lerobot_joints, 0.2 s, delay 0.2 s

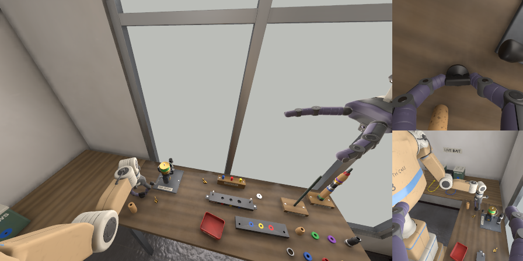R joints 94 48 -58 79 -84 61 134, 375 -173 580, -23 92 -31, 97 24 -1, 126, tips 0 -74 146, 0 74 147. L joints 25 6 15 60 13 -85 86, 418 402 27, 0 0 -100, 42 -91 0, 28, tips 0 22 146, 0 -22 146. Torso joints 654. Base. Camera 102 18 740, 79 18 -58, 22 -98 0
{"right_j1.pos": 93.9, "right_j2.pos": 47.6, "right_j3.pos": -57.8, "right_j4.pos": 79.5, "right_j5.pos": -83.6, "right_j6.pos": 61.1, "right_j7.pos": 134.4, "right_grip.pos": 100, "right_thumb_x.pos": 0.0, "right_thumb_y.pos": -74.4, "right_thumb_z.pos": 146.1, "right_index_x.pos": 0.0, "right_index_y.pos": 73.6, "right_index_z.pos": 146.7, "left_j1.pos": 24.6, "left_j2.pos": 5.5, "left_j3.pos": 15.5, "left_j4.pos": 60.0, "left_j5.pos": 12.5, "left_j6.pos": -84.8, "left_j7.pos": 86.0, "left_grip.pos": 22, "left_thumb_x.pos": 0.0, "left_thumb_y.pos": 22.4, "left_thumb_z.pos": 145.6, "left_index_x.pos": 0.0, "left_index_y.pos": -21.8, "left_index_z.pos": 146.2, "t1.pos": 653.8, "forward.pos": 0.0, "left.pos": 0.0, "turn_left.pos": 0.0}

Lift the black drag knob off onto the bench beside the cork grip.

{"right_j1.pos": 93.9, "right_j2.pos": 47.5, "right_j3.pos": -57.9, "right_j4.pos": 79.4, "right_j5.pos": -83.6, "right_j6.pos": 61.2, "right_j7.pos": 134.3, "right_grip.pos": 100, "right_thumb_x.pos": 0.0, "right_thumb_y.pos": -74.4, "right_thumb_z.pos": 146.1, "right_index_x.pos": 0.0, "right_index_y.pos": 73.6, "right_index_z.pos": 146.8, "left_j1.pos": 24.8, "left_j2.pos": 5.4, "left_j3.pos": 15.9, "left_j4.pos": 58.5, "left_j5.pos": 12.4, "left_j6.pos": -83.1, "left_j7.pos": 85.9, "left_grip.pos": 11, "left_thumb_x.pos": 0.0, "left_thumb_y.pos": 19.9, "left_thumb_z.pos": 145.1, "left_index_x.pos": 0.0, "left_index_y.pos": -17.8, "left_index_z.pos": 145.2, "t1.pos": 653.8, "forward.pos": 0.0, "left.pos": 0.0, "turn_left.pos": 0.0}
